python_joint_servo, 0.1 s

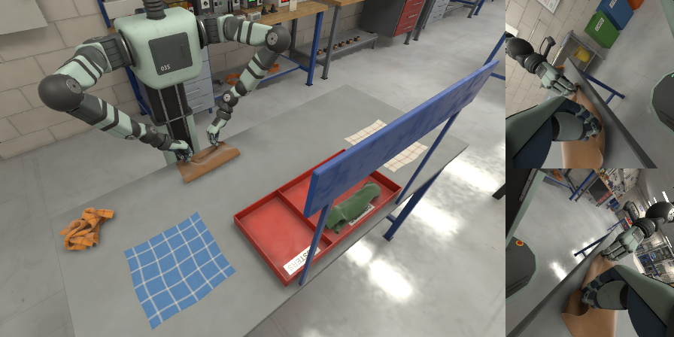R joints 101 33 18 131 -11 16 -125, 278 -105 27, 10 0 -100, -3 100 0, 0, tips 11 41 104, 15 51 106, 3 52 104, -11 45 102. L joints 98 22 19 134 -18 30 -117, 265 63 29, 11 1 -99, -7 100 0, 0, tips 13 -40 104, 18 -51 105, 4 -48 105, -11 -43 102. Torso joints 838. Base. Camera 1086 -309 770, -57 40 -72, 58 82 -1
right.servo_j([1.769, 0.576, 0.311, 2.286, -0.196, 0.281, -2.175])
right.gripper.move(0.000)
right.move_thumb(0.011, 0.041, 0.104)
right.move_index(0.015, 0.051, 0.106)
right.move_middle(0.003, 0.052, 0.104)
right.move_ring(-0.011, 0.045, 0.102)
left.servo_j([1.711, 0.392, 0.332, 2.334, -0.310, 0.522, -2.035])
left.gripper.move(0.000)
left.move_thumb(0.013, -0.040, 0.104)
left.move_index(0.018, -0.051, 0.105)
left.move_middle(0.004, -0.048, 0.105)
left.move_ring(-0.011, -0.043, 0.102)
torso.move(0.838)
base.move(0.000, 0.000, 0.000)

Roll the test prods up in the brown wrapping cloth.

right.servo_j([1.751, 0.570, 0.315, 2.271, -0.202, 0.282, -2.178])
right.move_thumb(0.016, 0.067, 0.090)
right.move_index(0.017, 0.031, 0.098)
right.move_middle(0.003, 0.047, 0.102)
left.servo_j([1.695, 0.388, 0.334, 2.319, -0.315, 0.520, -2.040])
left.move_thumb(0.016, -0.066, 0.090)
left.move_index(0.017, -0.034, 0.099)
left.move_middle(0.004, -0.040, 0.101)
